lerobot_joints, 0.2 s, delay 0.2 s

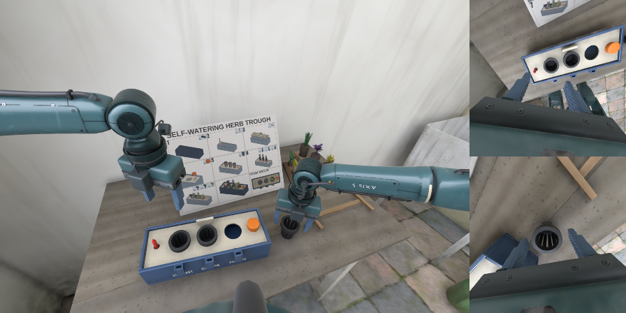R joints 82 37 -104 99 -100 72 78, 446 -147 63, 0 0 -100, -23 -97 0, 78. L joints 113 49 -108 123 101 -83 57, 372 181 243, 1 2 -100, -24 -97 -2, 67. Torso joints 483. Base. Head 4 38. Camera 115 5 574, 79 5 -62, 6 -100 0
{"right_j1.pos": 81.6, "right_j2.pos": 36.5, "right_j3.pos": -104.1, "right_j4.pos": 99.0, "right_j5.pos": -100.1, "right_j6.pos": 72.2, "right_j7.pos": 78.1, "right_grip.pos": 71, "left_j1.pos": 112.9, "left_j2.pos": 49.4, "left_j3.pos": -107.6, "left_j4.pos": 123.0, "left_j5.pos": 101.5, "left_j6.pos": -82.8, "left_j7.pos": 56.7, "left_grip.pos": 61, "t1.pos": 483.5, "forward.pos": 0.0, "left.pos": 0.0, "turn_left.pos": 0.0, "pan.pos": 3.6, "tilt.pos": 38.0}

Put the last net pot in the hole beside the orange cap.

{"right_j1.pos": 81.5, "right_j2.pos": 36.5, "right_j3.pos": -104.1, "right_j4.pos": 99.0, "right_j5.pos": -100.1, "right_j6.pos": 72.2, "right_j7.pos": 78.1, "right_grip.pos": 48, "left_j1.pos": 112.9, "left_j2.pos": 49.4, "left_j3.pos": -107.6, "left_j4.pos": 123.0, "left_j5.pos": 101.5, "left_j6.pos": -82.8, "left_j7.pos": 56.7, "left_grip.pos": 61, "t1.pos": 483.5, "forward.pos": 0.0, "left.pos": -0.1, "turn_left.pos": 0.0, "pan.pos": 3.6, "tilt.pos": 38.0}
